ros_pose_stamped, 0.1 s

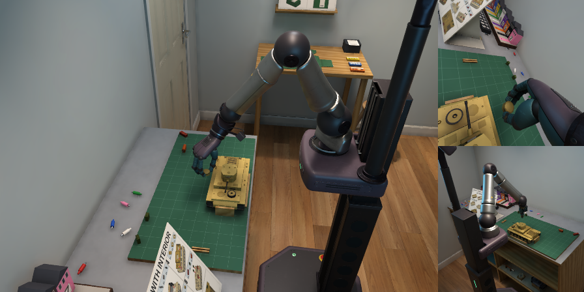R 492 93 161, 1 0 -100, 73 68 1, 21, tips 15 29 124, 24 64 125, 6 65 125, -10 42 56, -22 42 51. Base. Camera 291 1112 1010, 12 -81 -58, -99 -15 0
pose: {position: {x: 0.4917, y: 0.0928, z: 0.1610}, orientation: {x: 0.401, y: 0.916, z: 0.002, w: 0.003}}
gripper: {position: 0.0206}
thumb: {thumb_x: 0.0153, thumb_y: 0.0286, thumb_z: 0.1242}
index: {index_x: 0.0241, index_y: 0.0640, index_z: 0.1251}
middle: {middle_x: 0.0063, middle_y: 0.0646, middle_z: 0.1251}
ring: {ring_x: -0.0099, ring_y: 0.0422, ring_z: 0.0561}
little: {little_x: -0.0218, little_y: 0.0421, little_z: 0.0509}
base: {forward: 0.0000, left: 0.0000, turn_left: 0.000}

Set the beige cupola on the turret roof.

pose: {position: {x: 0.4474, y: 0.0544, z: 0.1676}, orientation: {x: 0.458, y: 0.889, z: 0.001, w: 0.001}}
gripper: {position: 0.0056}
thumb: {thumb_x: 0.0163, thumb_y: 0.0426, thumb_z: 0.1203}
index: {index_x: 0.0227, index_y: 0.0560, index_z: 0.1226}
middle: {middle_x: 0.0057, middle_y: 0.0580, middle_z: 0.1221}
ring: {ring_x: -0.0105, ring_y: 0.0415, ring_z: 0.0568}
little: {little_x: -0.0211, little_y: 0.0413, little_z: 0.0513}
base: {forward: -0.0001, left: -0.0001, turn_left: 0.000}
